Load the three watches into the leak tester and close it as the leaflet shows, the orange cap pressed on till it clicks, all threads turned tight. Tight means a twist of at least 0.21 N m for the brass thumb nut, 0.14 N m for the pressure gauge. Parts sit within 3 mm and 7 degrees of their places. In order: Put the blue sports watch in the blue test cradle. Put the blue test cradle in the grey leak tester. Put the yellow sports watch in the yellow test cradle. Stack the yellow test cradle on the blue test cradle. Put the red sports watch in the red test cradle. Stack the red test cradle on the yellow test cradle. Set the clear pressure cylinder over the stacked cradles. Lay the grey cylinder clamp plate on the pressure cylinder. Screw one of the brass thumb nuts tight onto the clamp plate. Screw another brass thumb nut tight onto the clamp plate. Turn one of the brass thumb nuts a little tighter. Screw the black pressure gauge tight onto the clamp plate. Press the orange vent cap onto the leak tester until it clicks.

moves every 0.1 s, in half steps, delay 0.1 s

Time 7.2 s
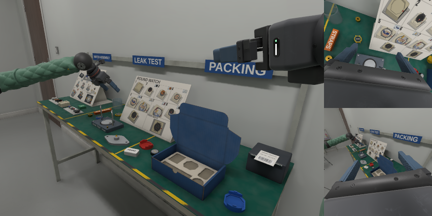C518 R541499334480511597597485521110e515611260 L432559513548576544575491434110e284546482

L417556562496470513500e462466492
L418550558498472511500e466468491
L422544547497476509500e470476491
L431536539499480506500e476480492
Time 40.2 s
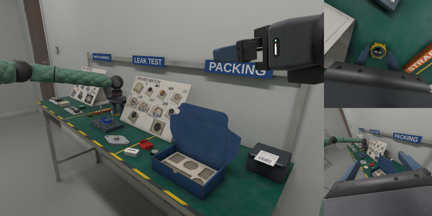C518 R541499334480511597597485521110e515611260 L431607544500600500412500547046e318528491

L499444494e508478501
L498416490
L495394485
L493382479
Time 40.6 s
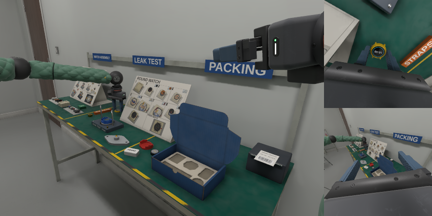C518 R541499334480511597597485521110e515611260 L431597543500600500412500547046e316524491

L489378471
L491374467
L498380460500492500500e500458498
L511386454500478500500e512454498
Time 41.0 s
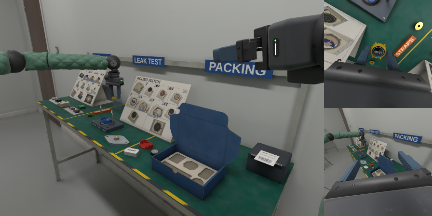C518 R541499334480511597597485521110e515611260 L430573538500600500412500547046e311515490

L528398449500452500500
L546418446498424500500
L560436446498404500500
L570452446500398500500e573474502
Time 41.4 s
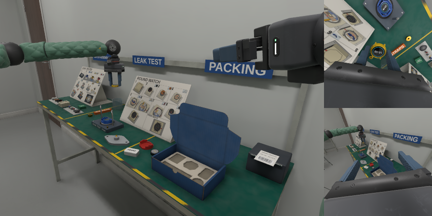C518 R541499334480511597597485521110e515611260 L435553528500600500401500517046e314507490

L576462445500398500500e577472500
L580466445500396500500
L580470445500398500500
L583472446500398498500
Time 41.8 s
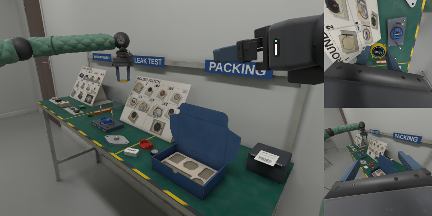C518 R541499334480511597597485521110e515611260 L450545517500600500415500447046e326500490

L583472446502396498500
L581472447500396500500e589458484
L584470444500394500500e595442477
L588466441500416498500e599450474
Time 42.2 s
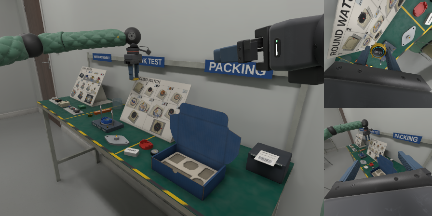C518 R541499334480511597597485521110e515611260 L468540506500600500471500404046e342495488

L591468439502452498500
L597466436500480500500
L599466437500494500500
L599470435
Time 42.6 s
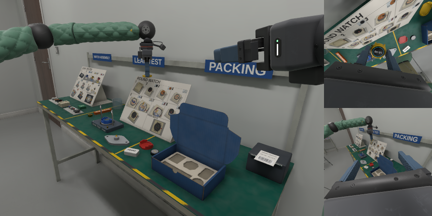C518 R541499334480511597597485521110e516611260 L487533494500600500512500401046e360486483

L598476432
L595494426e614500453
L588520427e604510455
L576550429
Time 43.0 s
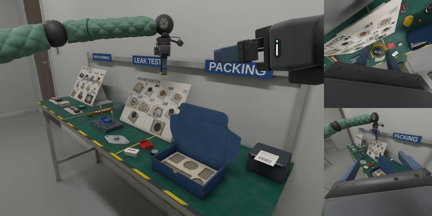C518 R541499334480511597597485521110e516611260 L508529480500600500512500401046e381484475

L557576436
L543594440e562564482
L535602442e556572485
L531604442e556572483
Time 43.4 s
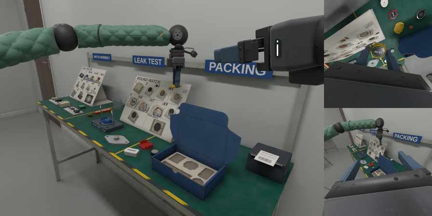C518 R541499334480511597597485521110e516611260 L522544466500600500512500401046e394490470

L532604444
L530602445
L532604444
L532606444
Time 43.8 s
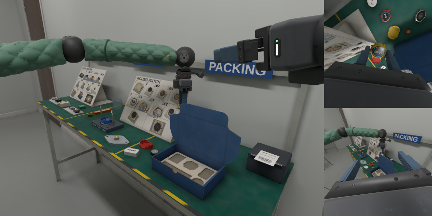C518 R541499334480511597597485521110e516611260 L529566455500600500512500401046e402502467

L530602447
L528596449
L527588453
L520568462
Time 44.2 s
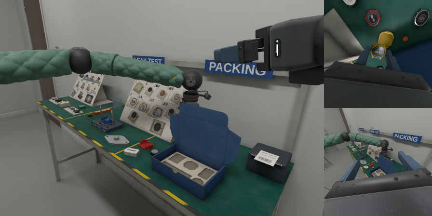C518 R541500334480511597597485521110e516611260 L536588444500600500512500401046e411513462

L512544474
L506522485
hold
hold
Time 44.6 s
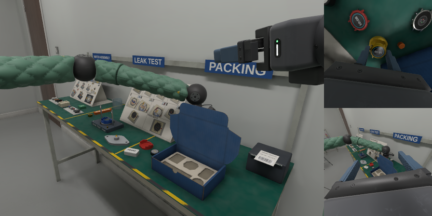C518 R541499334480511597597485521110e516611260 L539599438500600500512500401046e415520459

L496496501
hold
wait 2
L496498501
hold
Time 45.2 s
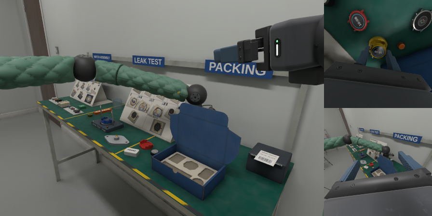C518 R541499334480511597597485521110e516611260 L539599438500600500512500401046e416520459

hold
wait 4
L496502501
L496510501
L496518501
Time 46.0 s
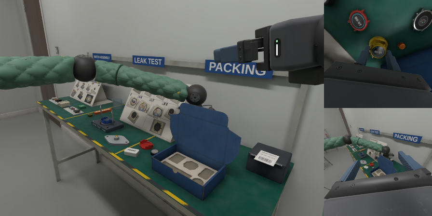C518 R541499334480511597597485521110e516611260 L539600438500600500512500401046e415520459

L496520501
L496516501
L496512501
L498508500
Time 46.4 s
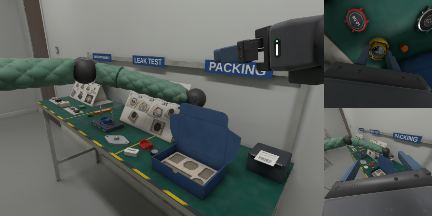C518 R541499334480511597597485521110e516611260 L539604438500600500512500401046e416522459

L498506498
hold
hold
hold
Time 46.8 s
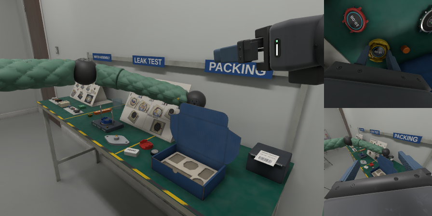C518 R541499334480511597597485521110e516611260 L539606438500600500512500401046e416524458

L496496501500498498534
hold
L498496500500500500500
hold
hold
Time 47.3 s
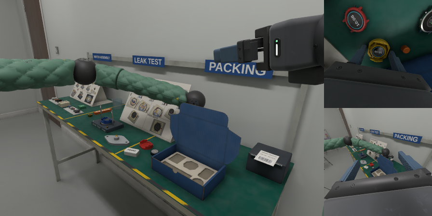C518 R541499334480511597597485521110e516611260 L539606438501600500513500401076e415524459

hold
L496490501500498500500
L496476501500494500500
L496468501500472500500
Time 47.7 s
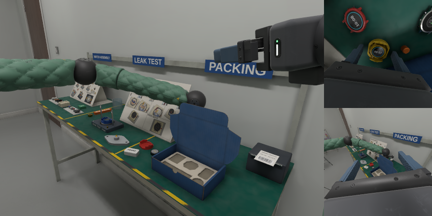C518 R541499334480511597597485521110e516611260 L539606438500600500513500401080e416523458

L498474498500440500500
L498482498500414500500
L498482500500398500500e516494487
L496480501500396500500e514490488
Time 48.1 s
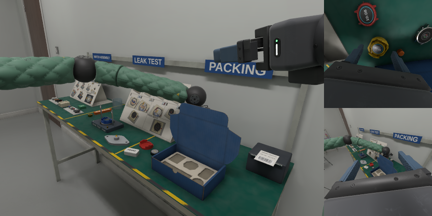C518 R541499334480511597597485521110e516611260 L539601438500600500548500412080e415521459

L496480499500402500500
L496482499500424500500
L498482498500452500500
L498486498500476500500
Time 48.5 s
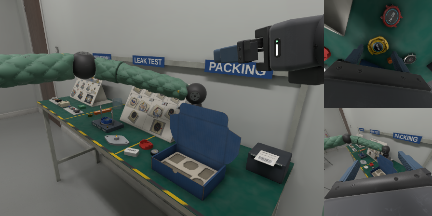C518 R541499334480511597597485521110e516611260 L539598438500600500592500461080e415517459

hold
hold
hold
hold
hold
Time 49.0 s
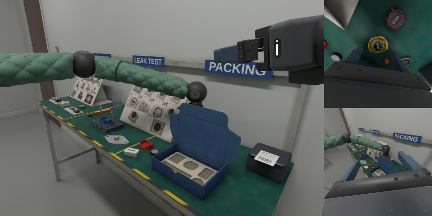C518 R541499334480511597597485521110e516611260 L539596438500600500596500471080e415516458

hold
L496508499
L498524498
L498538498
L498542500
L496534501
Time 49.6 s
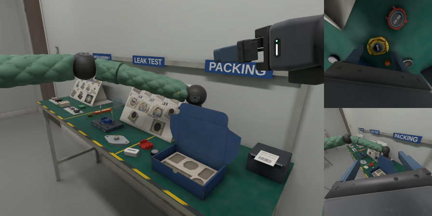C518 R541499334480511597597485521110e516611260 L539601438500600500596500471080e416518458

L496522501
hold
L498500498
hold
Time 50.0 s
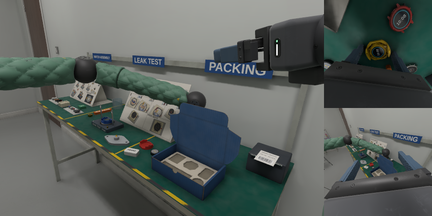C518 R541499334480511597597485521110e516611260 L539607438500600500596500471080e416521458

hold
hold
L496496501500500500474
hold
hold
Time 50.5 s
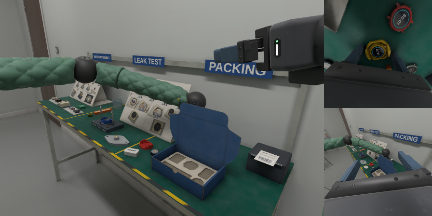C518 R541499334480511597597485521110e516611260 L539607438500600500596500471080e416522458

hold
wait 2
L498488500
L498472500
L498446500500504500500
